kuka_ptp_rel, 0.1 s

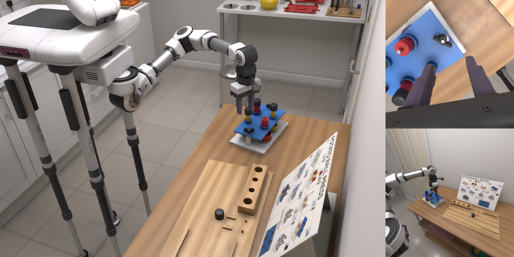R joints -70 111 80 103 68 94 0, 698 122 191, 0 1 -100, -58 -81 -1, 45. Torso joints 608. Base. Camera 1006 -1050 967, -34 74 -58, 92 38 -6

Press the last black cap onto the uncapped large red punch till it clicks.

PTP_REL {A1 3.14, A2 0.39, A3 0.93, A4 0.85, A5 -0.06, A6 -1.09, A7 -4.38}
